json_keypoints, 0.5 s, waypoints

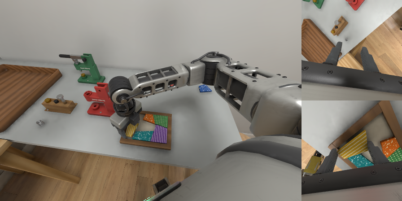R 355 -60 47, 0 1 -100, 50 -87 -1, 72. L 424 190 332, 37 -3 -93, -93 7 -37, 46. Base. Head -26 49. Camera 110 -34 478, 59 -29 -75, -44 -90 0
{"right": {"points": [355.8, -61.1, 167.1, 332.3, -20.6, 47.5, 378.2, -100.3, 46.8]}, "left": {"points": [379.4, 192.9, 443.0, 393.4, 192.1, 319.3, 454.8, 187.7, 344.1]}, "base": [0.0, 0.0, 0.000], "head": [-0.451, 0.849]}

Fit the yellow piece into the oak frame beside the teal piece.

{"right": {"points": [355.9, -61.3, 159.6, 334.9, -25.1, 39.9, 376.0, -96.3, 39.4]}, "left": {"points": [379.3, 192.8, 443.1, 393.3, 192.0, 319.4, 454.7, 187.6, 344.2]}}
